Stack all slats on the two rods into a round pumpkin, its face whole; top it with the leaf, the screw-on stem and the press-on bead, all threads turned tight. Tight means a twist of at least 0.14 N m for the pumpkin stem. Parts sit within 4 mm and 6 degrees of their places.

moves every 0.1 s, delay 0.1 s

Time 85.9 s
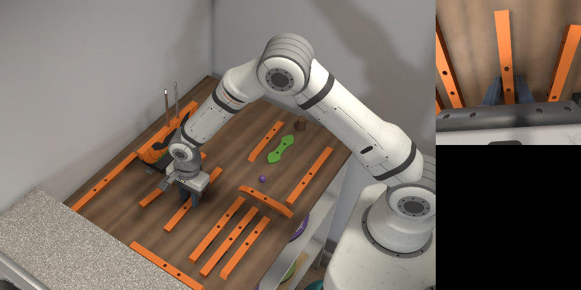C546 R482789468500600500416500555028e534655451

R500503500500500500485
hold
R500501500
hold
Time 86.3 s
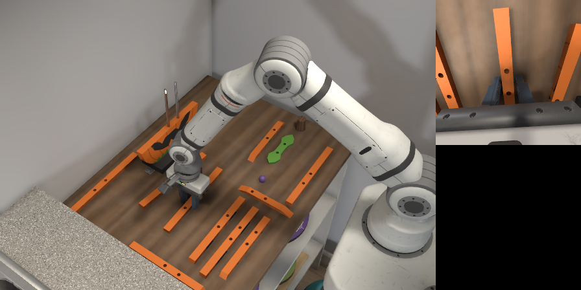C546 R482791468500600500416500555024e533657451

hold
hold
R500486500500499500500
R500470501500496500490
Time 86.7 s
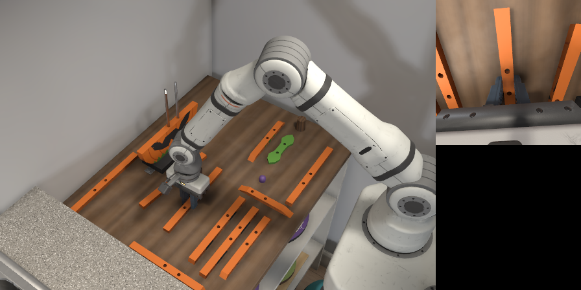C546 R482791468500600500416500555019e533657451

R499457505500485500500
R499454509500472499500
R498457512499463499500
R498463514499460498500
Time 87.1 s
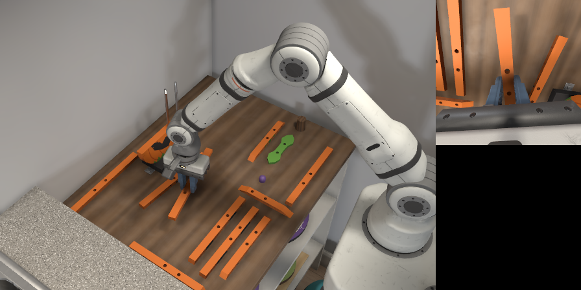C546 R481773471501600500404501529019e540648450

R497466516500459498500
R496468517500458498500
R496468519500458499500
R496469520501458499500
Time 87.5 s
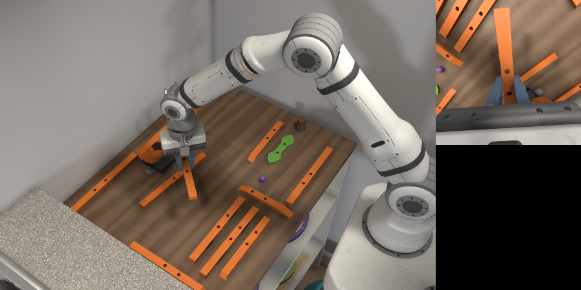C546 R480761477503600500403503478019e546643450

R496470521501458499500
R495470522501458499500
R495471524501458499500
R495472524502458499500
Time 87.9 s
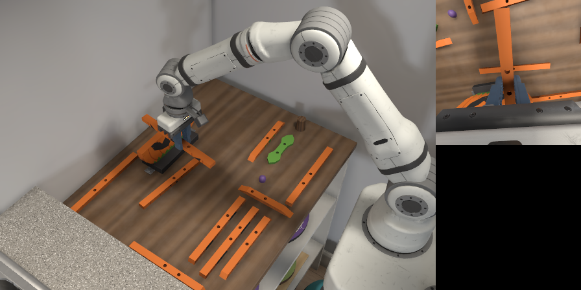C546 R478747487503600504439505421019e549641452

R495473525502458499500
R494474526501458500500
R493475527501458500500
R493476527502458500500
